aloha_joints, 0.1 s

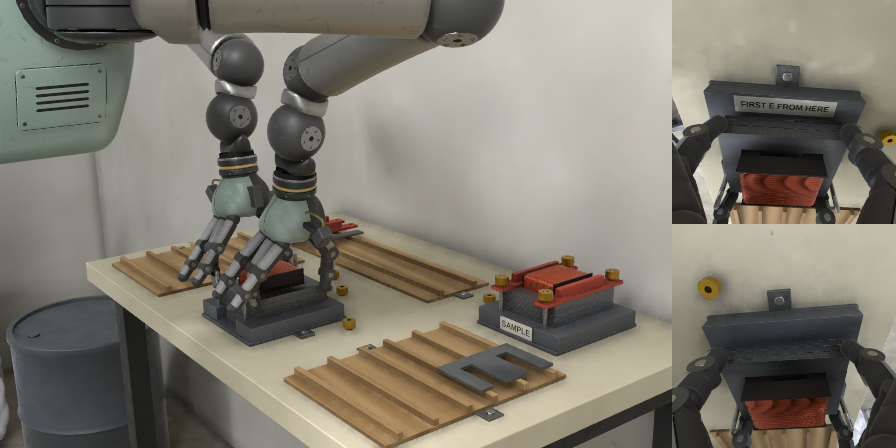R joints 88 30 -112 126 -63 -16 1, 357 -75 56, 0 15 -99, -100 0 0, 98, tips 0 -59 145, 23 103 129, 0 57 147, -23 102 129. L joints 86 24 -110 123 -66 -16 6, 356 44 55, 0 -13 -99, 100 1 0, 98, tips 0 59 145, 23 -102 130, 0 -57 147, -23 -101 131. Torso joints 819. Base. Camera -221 -1081 470, 53 81 -27, 83 -55 -3
[1.506, 0.420, -1.920, 2.153, -1.149, -0.276, 0.111, 0.78, 0.000, 0.059, 0.145, 0.023, -0.102, 0.130, 0.000, -0.057, 0.147, -0.023, -0.101, 0.131, 1.534, 0.528, -1.962, 2.204, -1.099, -0.279, 0.022, 0.77, 0.000, -0.059, 0.145, 0.023, 0.103, 0.129, 0.000, 0.057, 0.147, -0.023, 0.102, 0.129, 0.819, 0.000, 0.000, 0.000]

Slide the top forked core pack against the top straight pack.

[1.507, 0.423, -1.920, 2.155, -1.149, -0.276, 0.108, 0.81, 0.000, 0.062, 0.145, 0.023, -0.103, 0.129, 0.000, -0.059, 0.147, -0.023, -0.103, 0.128, 1.535, 0.533, -1.963, 2.207, -1.098, -0.279, 0.017, 0.80, 0.000, -0.061, 0.144, 0.023, 0.103, 0.129, 0.000, 0.059, 0.147, -0.023, 0.103, 0.129, 0.819, 0.000, 0.000, 0.000]
